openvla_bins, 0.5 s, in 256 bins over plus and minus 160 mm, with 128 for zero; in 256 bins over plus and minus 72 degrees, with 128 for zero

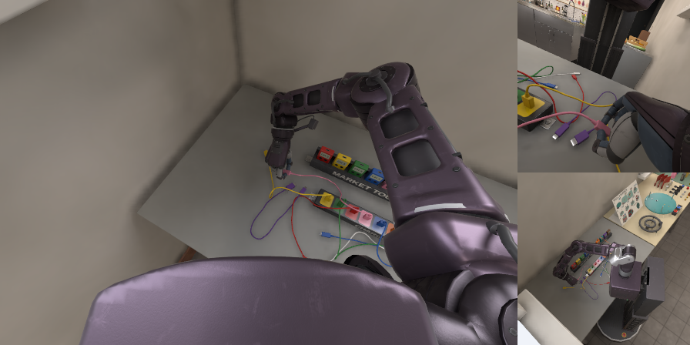R 84 5 632, 30 63 72, -51 74 -43, 3, tips 14 27 90, 15 48 92, 5 37 53, -9 36 47, -18 35 42. Base. Head 0 63. Camera 1431, 0 -45 -89

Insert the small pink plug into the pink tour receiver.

140 125 120 122 141 136 0 128 128 128 128 128 128 128 128 128 128 128 128 128 128 128 128 128 128 128 128
